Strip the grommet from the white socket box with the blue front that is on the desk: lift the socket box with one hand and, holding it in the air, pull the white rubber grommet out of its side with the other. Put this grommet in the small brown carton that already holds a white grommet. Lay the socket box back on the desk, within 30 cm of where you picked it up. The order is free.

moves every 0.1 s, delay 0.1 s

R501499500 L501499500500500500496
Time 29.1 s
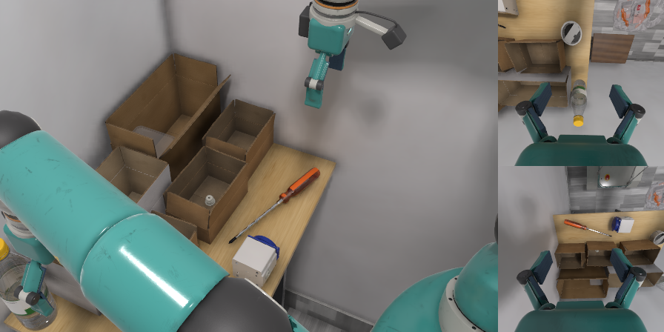C547 R530629413500600500458500409096e595562383 L443643334500600500458500409096e497586287

R498503496 L505500501502500499500
R494508491 L512502502506500497488
R490514486500501500500 L518503503511501495500
R487519482 L524505504515501493489
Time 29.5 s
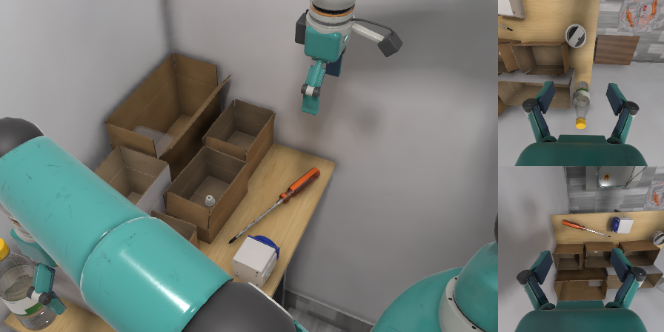C547 R528632410500600500457500410096e594563383 L447644336504600509457509410084e499582283

R486523479500501500500 L527506505516501492500
R485524479500501500500 L528506505516501491490
R485523479500502501500 L528506505516501491500
R485523479 L528506505517500491491
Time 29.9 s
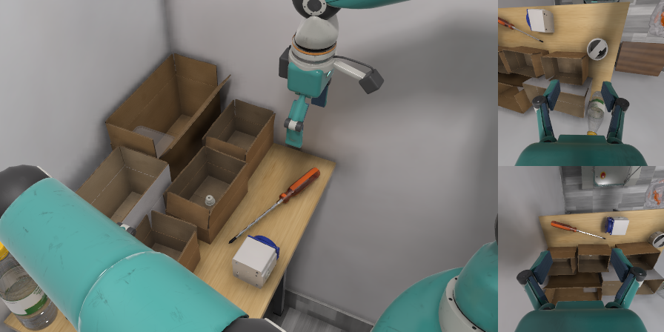C547 R522643401500600500455500411096e588563383 L459647338516594531459535416069e502577273

R486523479 L528506505517500491500
R486523479500501500500 L528506505516501492490
R485523479 L528506505516501492500
R485523479500501500500 L528505505516501491490
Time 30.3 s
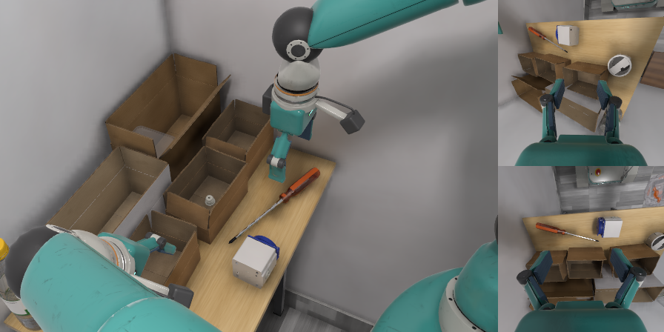C547 R515653392501600500454501411096e580565383 L471651341526581552464559427054e504574266

R485522479500502501500 L527505504517501491500
R485523479 L527506505517501491491
R486524480 L527506505516501492500
R487525481 L528505505516501492490
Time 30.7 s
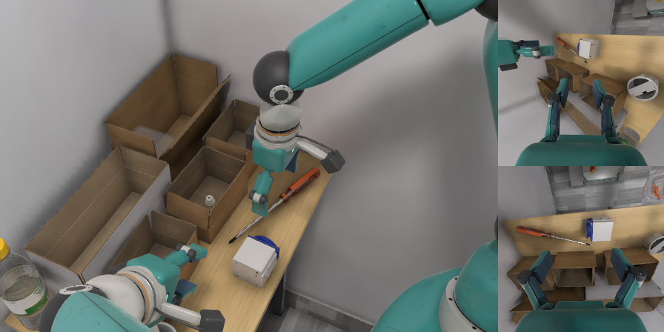C547 R509664383500600501453501412096e570568383 L482654343536562569471578445040e503574262

R488526483500501500500 L528505504516501492500
R489528484 L528505504516501491494
R491525487 L524505504514501492500
R493519491 L518503503511500495500
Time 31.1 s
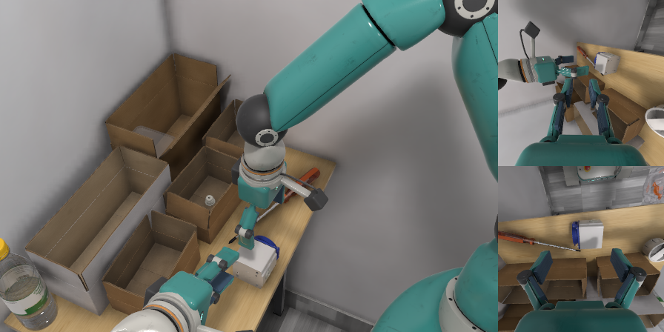C547 R504676376501600501452501412096e559572381 L493656345543541581481591464029e499578262

R496511494 L511501502507500497500
hold
hold
hold
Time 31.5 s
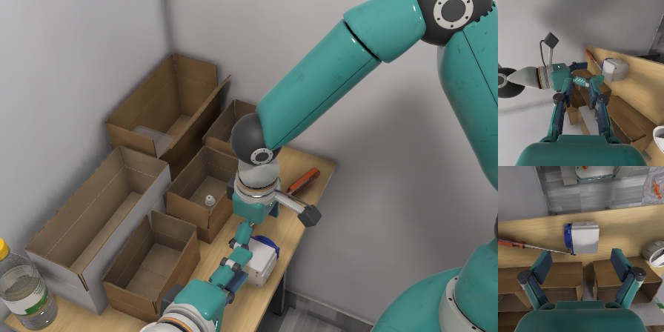C547 R503679375500600501452501412096e557573381 L496657346544534583483594470029e498579262

hold
hold
hold
R501497500 L501498499
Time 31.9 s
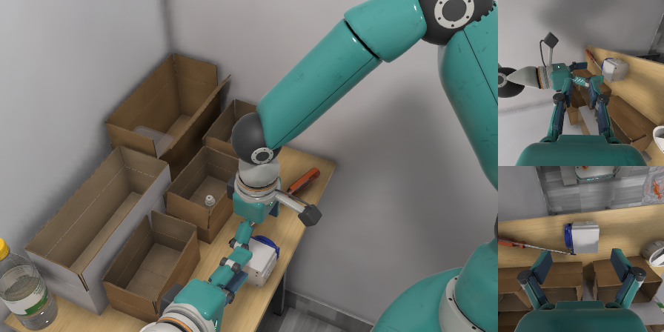C547 R503679375500600500452501412096e557573381 L496657346544535583483594470029e498579262

hold
hold
L501498500
hold
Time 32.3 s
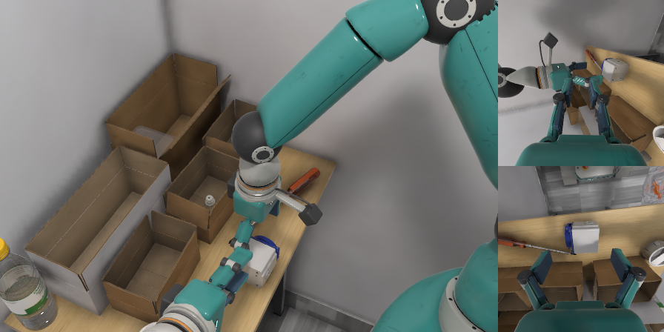C547 R503679375500600500452501412096e557573381 L496657345544535583483594470029e498579262

R501503500
R501517500
R500532500
R500541499
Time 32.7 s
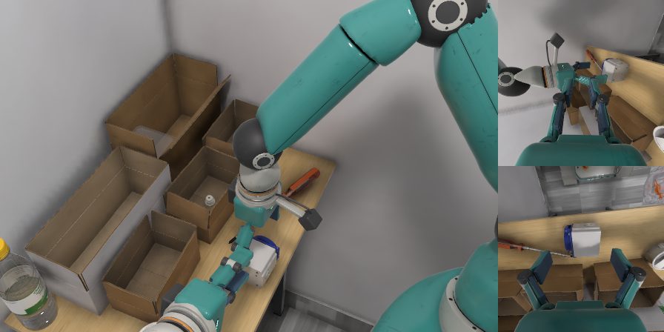C547 R503686375500600500452501412096e553577382 L496656345544535583483594470029e498579262

R500541499
R501530499
R500517500500499501460
R500507500500499501460
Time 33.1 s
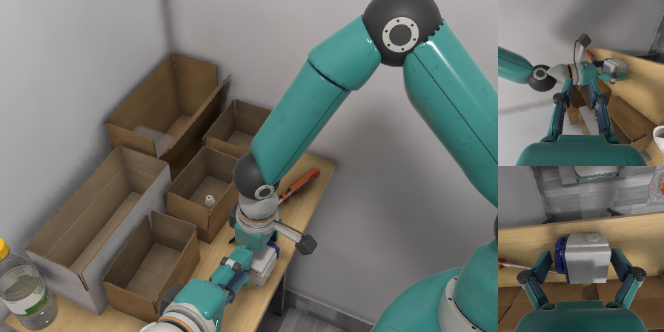C547 R503700375500600500452500412096e546584384 L496656345544535583483594470029e498579262

R501502500500500500460
hold
R500498500500500500460
R500498500500500500460
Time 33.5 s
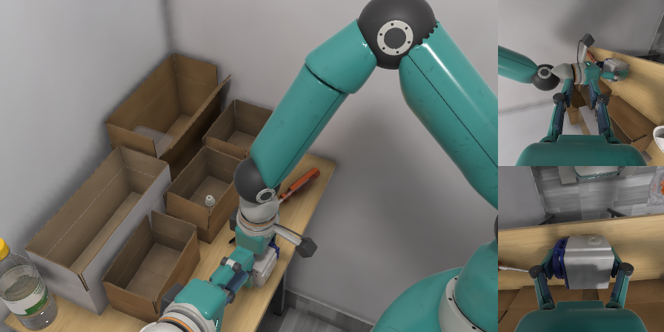C547 R503701375500600500452500412072e545584385 L496656345544535583483594470029e498579262

R500498500500500500460
R501498500500500500460
R501499500500500501460
hold
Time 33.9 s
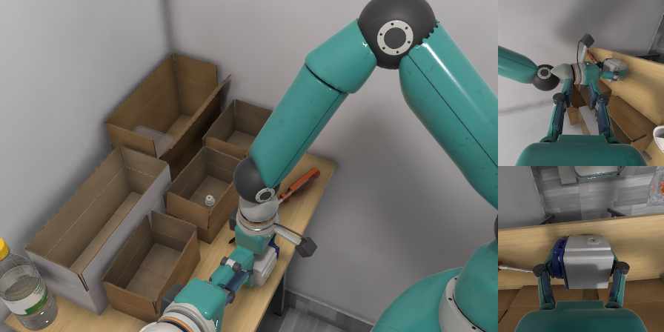C547 R503700375500600500452500412071e545584385 L496656345544535583483594470029e498579262

R500499499500500500500
hold
hold
R500488500
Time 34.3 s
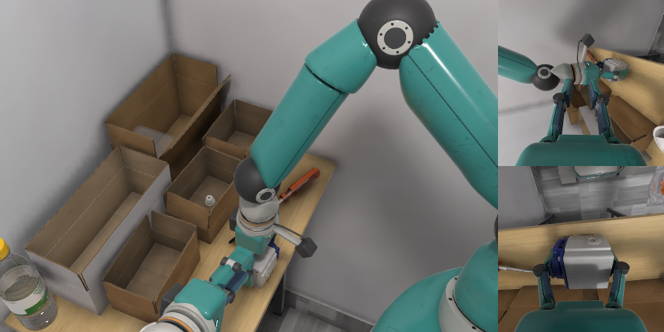C547 R503700375500600500452500412071e545584385 L496656345544535583483594470029e498579262

R500476500
R498466501497500502500
R495462503493500504500 L501500501
R491463505489500506500 L505504512
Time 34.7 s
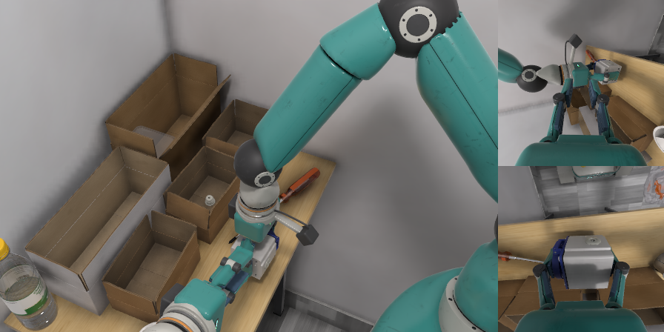C547 R502688375497600496452495412071e553578384 L496657346544535583483594470029e498579262

R489466505487500507500 L510508523
R488468505487500507500 L513511531
R488469505487500507500 L514512532
R491474504489500506500 L512510527
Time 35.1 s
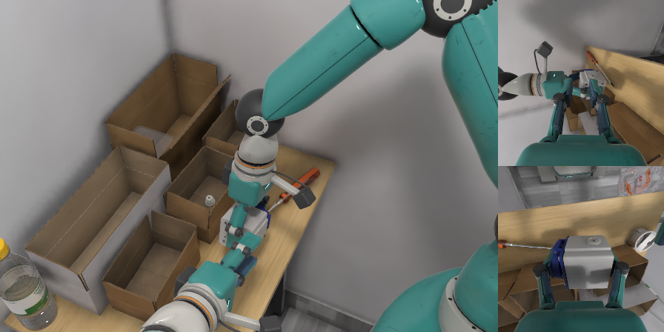C547 R497675377487597477454474415071e561574388 L501661358544535583483594470029e496583272

R494480503492500504500 L509507520
R497489501496500502500 L505503510
hold
hold
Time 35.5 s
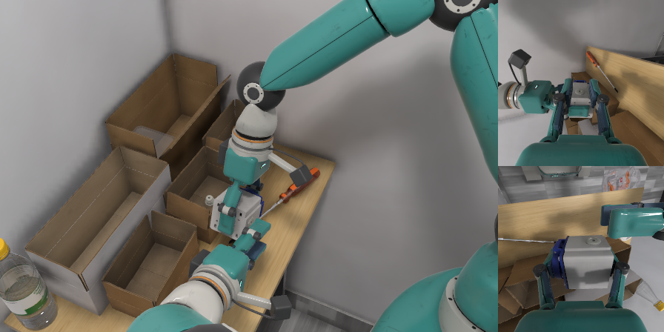C547 R495670378484594470455466418071e563574389 L503664363544535583483594470029e495584277

hold
hold
hold
L501501511
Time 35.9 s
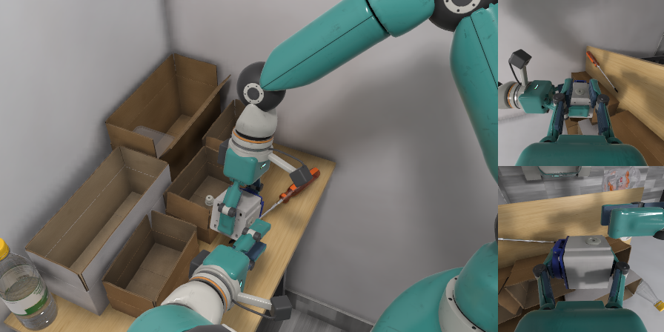C547 R495670378484594470455466418071e563574389 L503664363544535583483594470029e495584277

L501503520
L498502518
L493500509
L493498503
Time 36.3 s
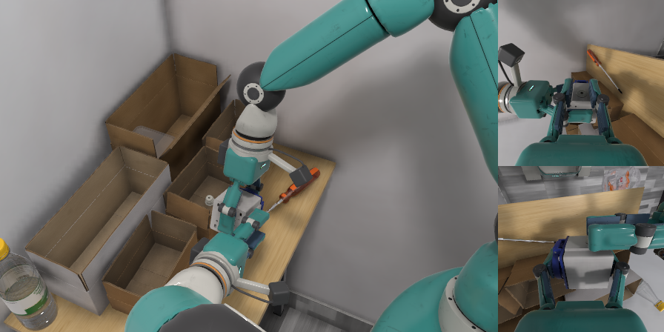C547 R495670378484594470455466418071e563574389 L502665369544535583483594470029e495587282

L495498502
hold
L497499501
L497499500501499501472
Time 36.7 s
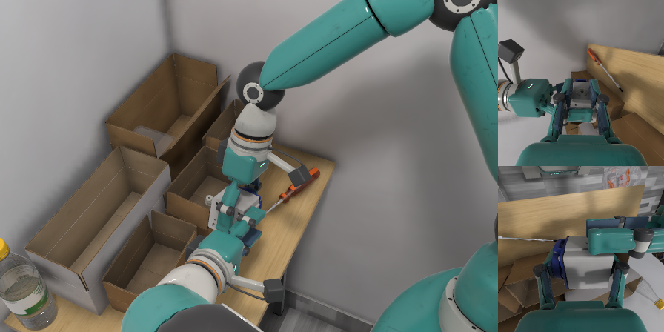C547 R494670379483594471455466418071e563574389 L501665370545534583484594470029e494587282

hold
hold
hold
hold
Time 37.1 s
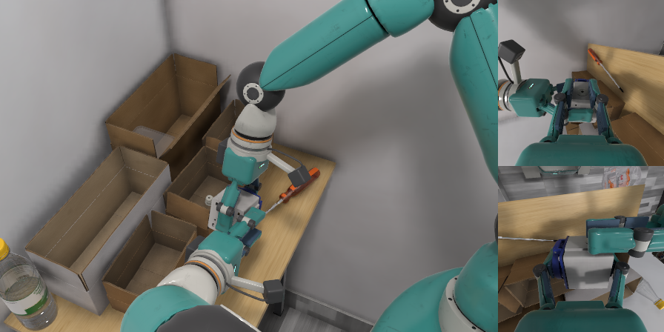C547 R494670379483594471455466418071e563574389 L501665370545534583484594470022e494587282

hold
hold
hold
L500498500
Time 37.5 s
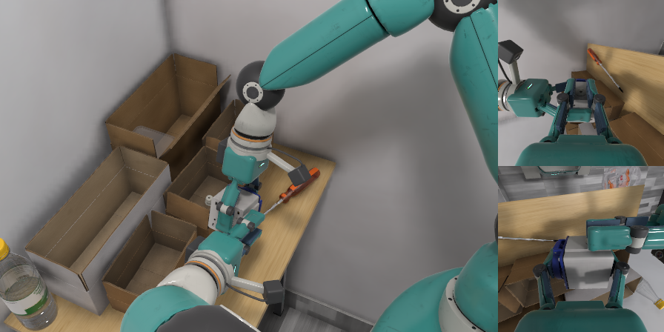C547 R494669379483594470455466418071e563574389 L501665370545534583483594470019e494587282

L504498497
L511498493500499500500
L518497489
L519495483
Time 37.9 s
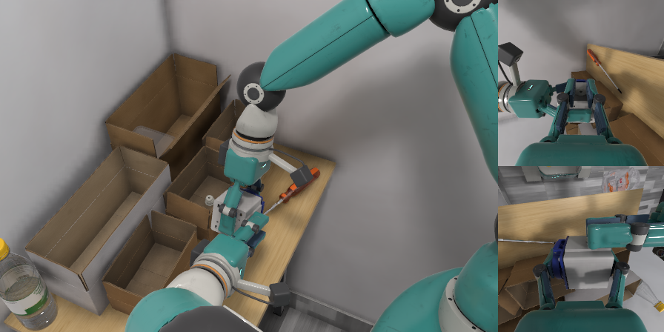C547 R496670378485594469455466418071e563574389 L504665368543534584484594469019e495585281

L512491474
L498487465
L485484460
L484486466
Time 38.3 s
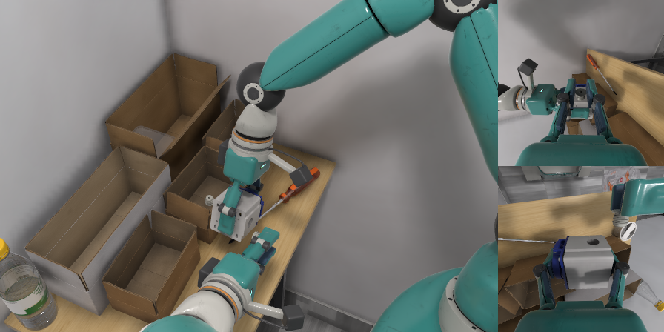C547 R495670378484594470455466418071e563574389 L505660355543534584484594470019e497580270

L492492482
hold
hold
L500499500
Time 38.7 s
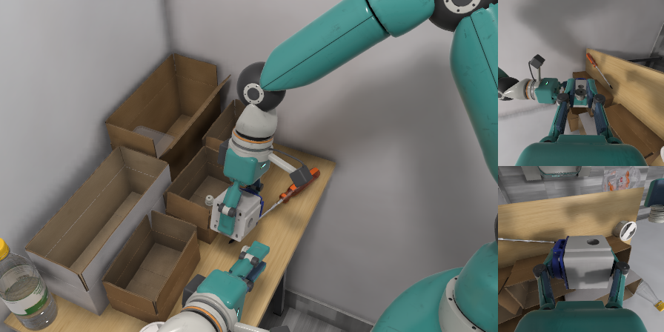C547 R495670378484594470455466418071e563574389 L503659350544534583484594470019e498579266

hold
hold
hold
R505510498505500498500
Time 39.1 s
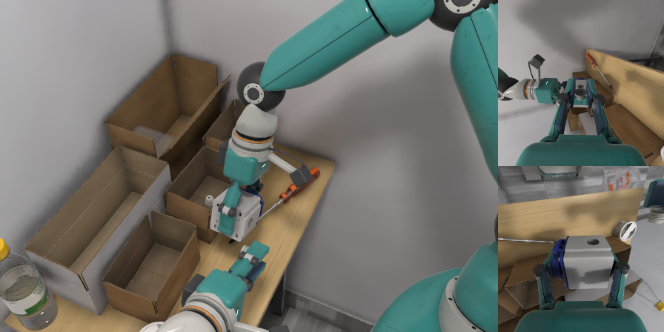C547 R495670378484594470455466418071e563574389 L502659350544534583484594470019e498579266

R510523496510500495500
R513531494514500492500
R513533494515500492500
R513536494515500492500
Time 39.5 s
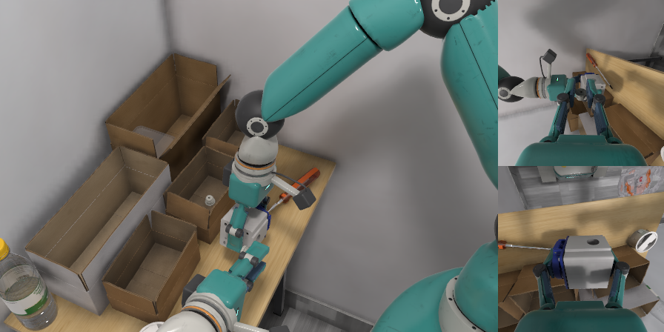C547 R500682376493599487453485413071e557576386 L502659350544534583484594470019e498579266

R512538494513500493500
R508535496508500495500
R504529499
R502518500501500500500
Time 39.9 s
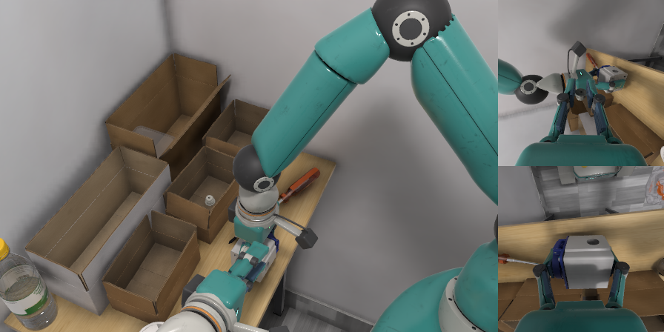C547 R503698375500600500452500412071e547583384 L502659350544534583484594470019e498579266

R501509500500500501518
R501502499500500500500
R500500500
R500499500
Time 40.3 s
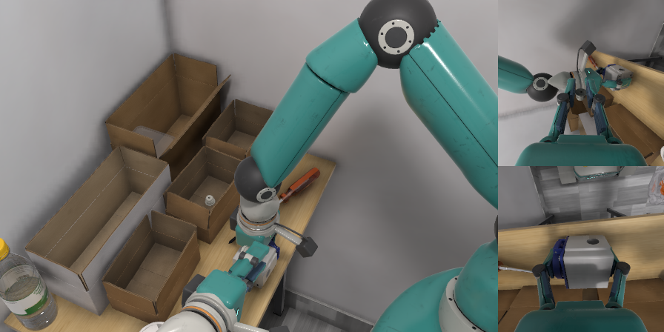C547 R503700375500600500452500412080e545584385 L502659350544534583484594470019e498579266

hold
hold
hold
hold
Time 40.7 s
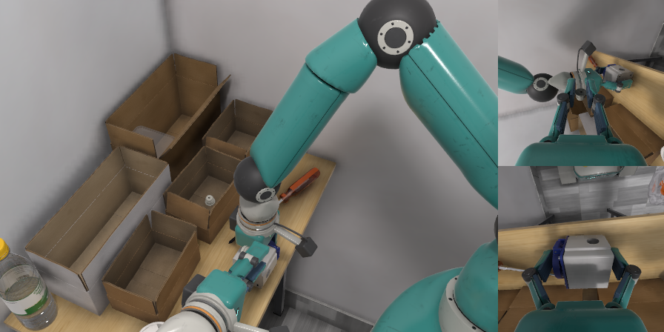C547 R503700375500600500452500412089e545584385 L502659350544534583484594470019e498579266

R500485500
R500470500500500501460
R499459500498500501460
R497456501496500502460 L501500501
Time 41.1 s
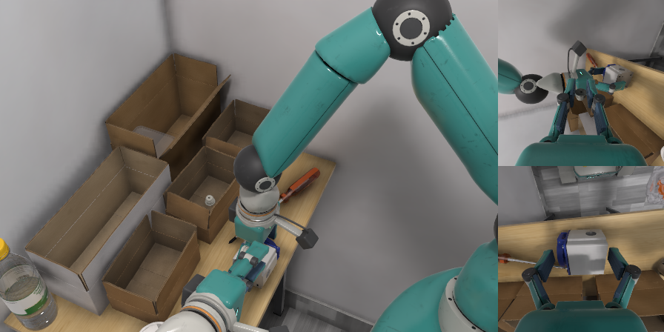C547 R503690375499600499452499412089e551579384 L502659350544534583484594470019e498579266

R492460503491500505500 L502506513
R489467505487500507460 L504512527
R487471507485500508468 L505517537500501500500
R487473506486500508500 L505519538
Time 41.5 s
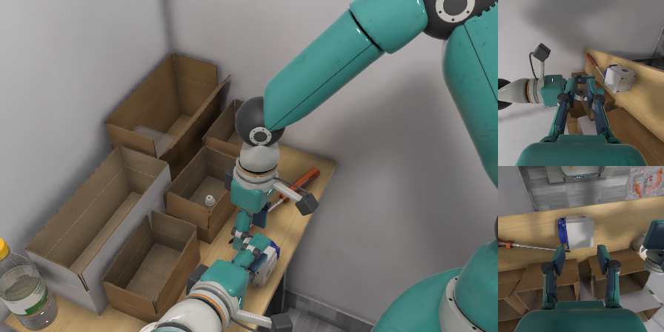C547 R499675377490598483453480414049e561574386 L504664360545534583484594470019e495584275

R489477504489500506500 L504516531
R493483503491500504500 L503511523500500500500
R497491502495500503500 L502505512
R499497501
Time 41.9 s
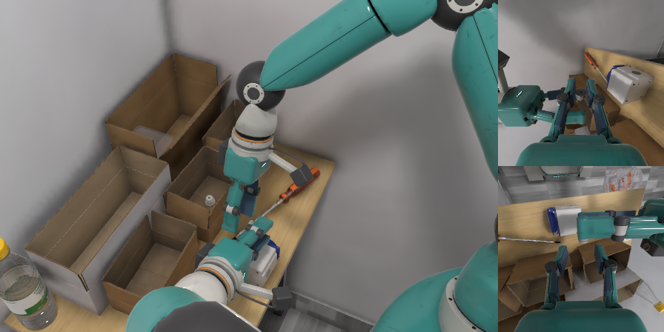C547 R495668378484594470455466417038e564573389 L505669371545534582483594470019e493590285

hold
hold
hold
hold
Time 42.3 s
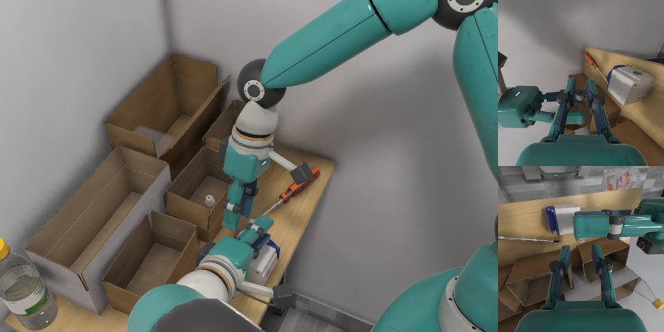C547 R495668378483594470455466417037e564573389 L505669370545534582484594470019e493590285

L493498504
L487497508
L488498507
L492499504
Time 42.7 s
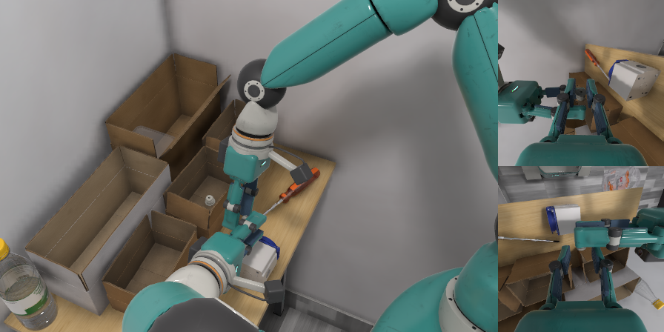C547 R495669378483594470455466417037e564573389 L501669373545534582483594470019e493591286

hold
hold
hold
R501498500500500500463
hold
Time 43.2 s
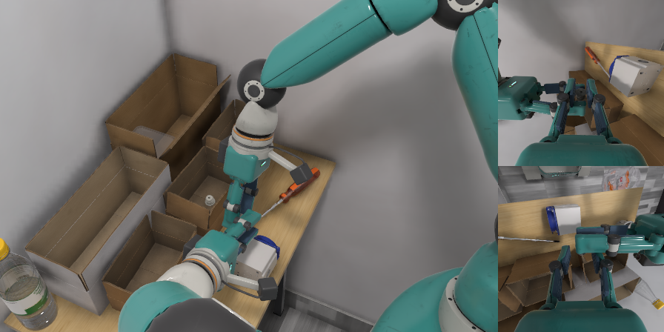C547 R495668378483594470455466417038e564573389 L500669373545534582484594470019e492591286

hold
hold
hold
hold
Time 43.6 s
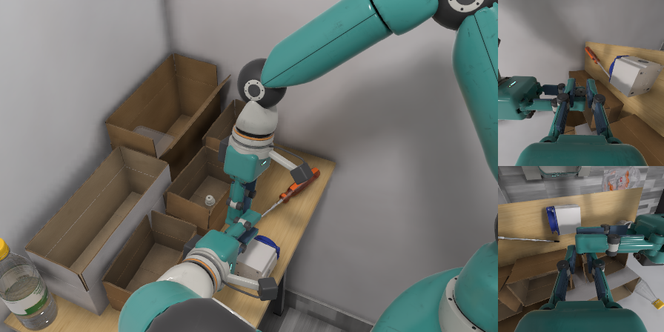C547 R495668378483594470455466417015e564573388 L500669373545534582484594470019e492592286

hold
hold
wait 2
L500498500500500500513
hold
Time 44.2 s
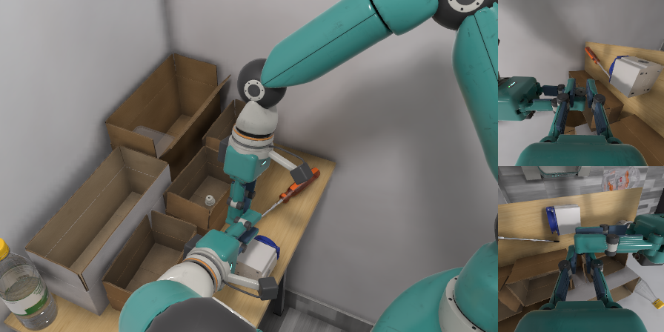C547 R495668378483594470455466418014e564573389 L500669373545534582484594470019e492592286

hold
hold
hold
hold
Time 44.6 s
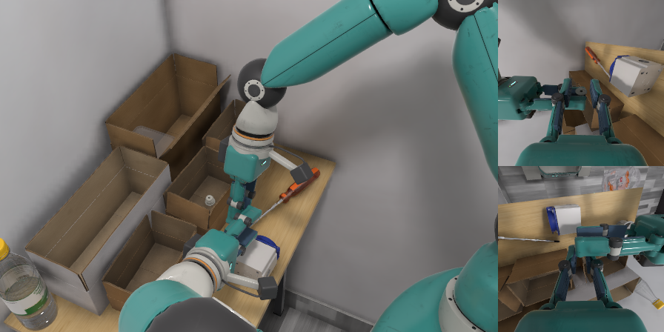C547 R495668378483594470455466417014e564573389 L500669373545534582484594470032e492591286

R495498502 L503498496
R487496507 L508497489
R482496517502500498500 L505494480
R481497528506500496500 L495489472
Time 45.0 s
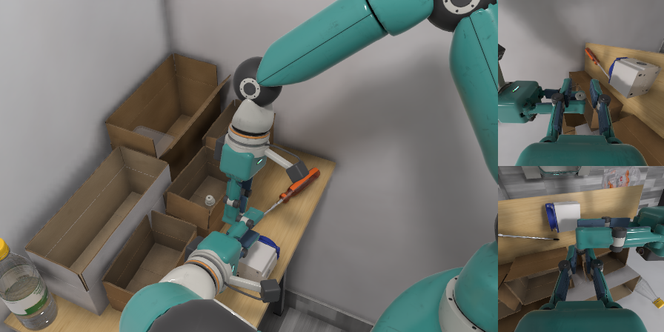C547 R491668381484594470455466417014e561576389 L502669370545534582484594470032e493589283

R482498536510500495500 L489487470
R485499539512501494500 L490489475
R487500540513501494500 L494493485500500500500
R488500541513500493500 L497496494
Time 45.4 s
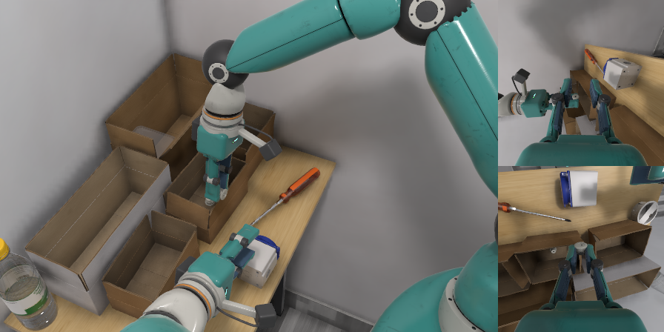C547 R484667396492598484453482414014e552582391 L498664359545534583484594470032e493586274

R490500537512500494500
R492499529509500495500
R495499518506500497500
hold
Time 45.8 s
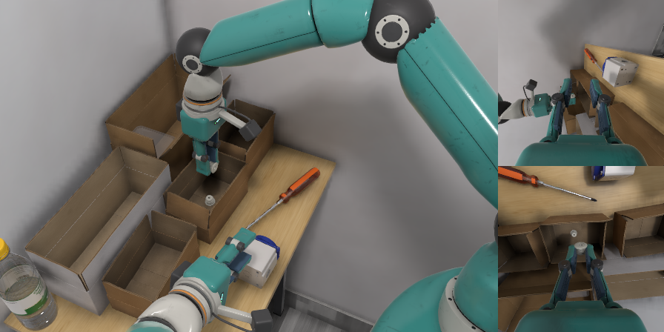C547 R479668410500600498452498412014e546589391 L497664358545534583484594470032e493586274

R500499501
hold
hold
R503506491
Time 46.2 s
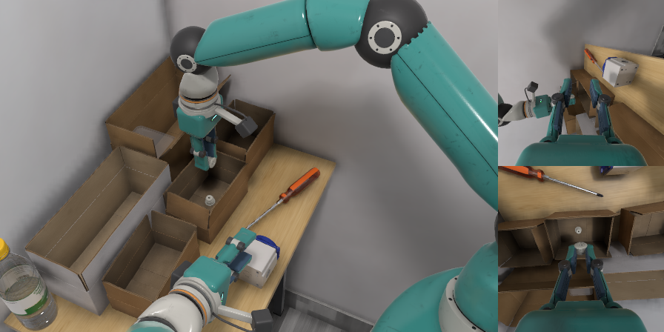C547 R479668411500600500452500412014e545589391 L497664358545534583484594470032e493586274

R506515483
R506525481
R505532486
R503537492500500500500
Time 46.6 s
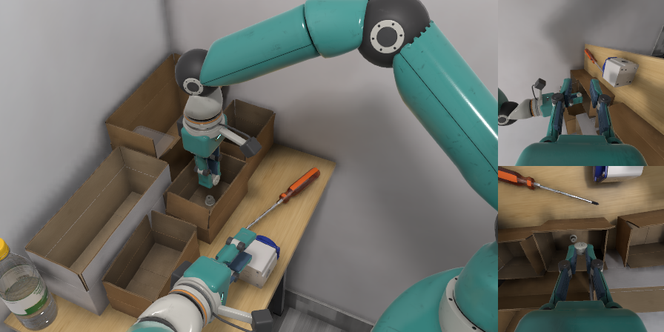C547 R481678404500600500452500412014e545589391 L497664358545534583484594470032e493586274

R502538497
R501536499
R500532500
R500524500
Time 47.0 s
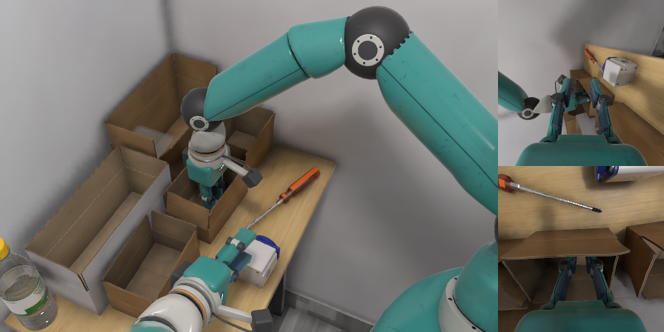C547 R481694403500600500452500412014e540596393 L497664358545534583484594470032e493586274

R501516500500500500510
R501507500500500500508
hold
hold
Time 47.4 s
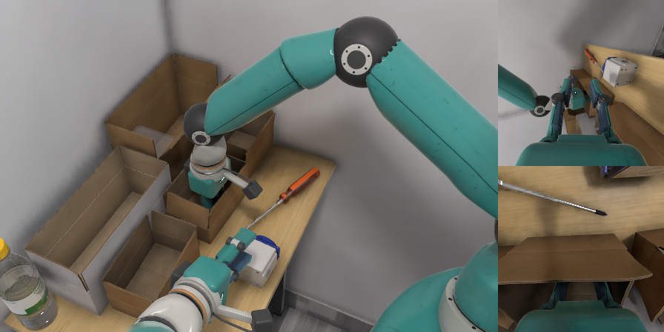C547 R482699404500600500452500412022e539599394 L497664358545534583484594470032e493586274

hold
hold
hold
hold
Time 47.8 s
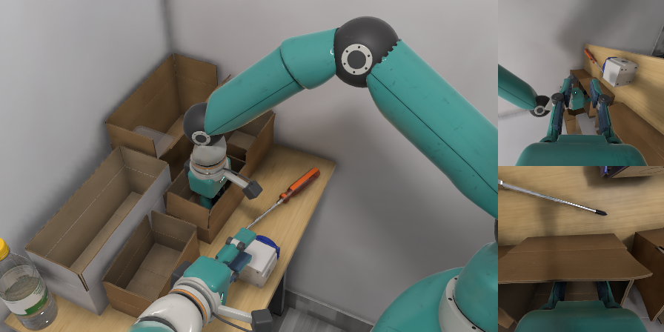C547 R482699404500600500452500412023e539599394 L497664358545534583484594470032e493586274

R500484500
R500468500
R500455499
R501451500
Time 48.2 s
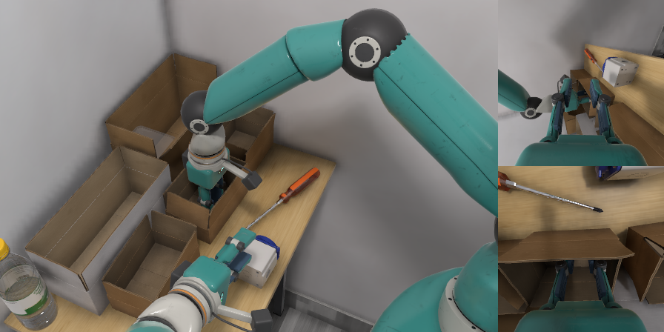C547 R482688403500600500452500412023e542593392 L497664358545534583484594470032e493586274

R499450505
R498452511500500500500
R498457516
R498464518
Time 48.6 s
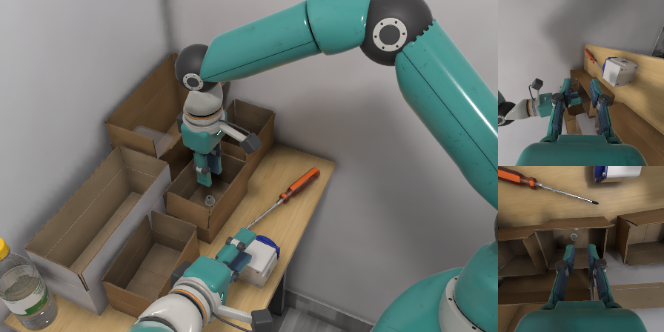C547 R481668407500600500452500412023e547587390 L497664358545534583484594470032e493586274

R498479513
hold
hold
hold
